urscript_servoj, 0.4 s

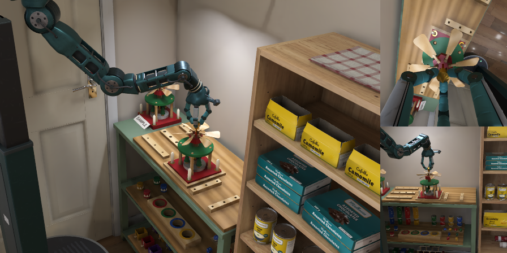R joints 40 38 70 15 -71 158, 528 -341 255, 0 0 -100, -95 31 0, 21, tips 0 -20 152, 15 9 152, -16 9 152. Torso joints 832. Base. Camera -627 -1562 1193, 59 64 -50, 75 -66 4
servoj([0.6974, 0.6575, 1.2299, 0.2553, -1.2347, 2.7562])
rq_move(219)
set_thumb([0.000, -0.020, 0.152])
set_index([0.015, 0.009, 0.152])
set_middle([-0.016, 0.009, 0.152])
set_torso([0.832])
set_base([0.000, 0.000, 0.0000])

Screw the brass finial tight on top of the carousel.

servoj([0.6951, 0.6599, 1.2288, 0.2397, -1.2336, 2.7817])
rq_move(240)
set_thumb([0.000, -0.018, 0.151])
set_index([0.013, 0.007, 0.150])
set_middle([-0.013, 0.007, 0.150])
set_base([0.000, 0.000, -0.0005])
